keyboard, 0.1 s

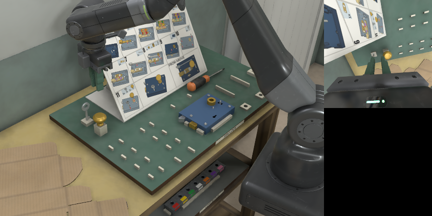R -175 707 1030, 1 100 0, 62 0 -78, 18. Base. Camera 1694, 1 61 79, 100 -2 0

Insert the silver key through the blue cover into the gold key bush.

> a13 f15 q2
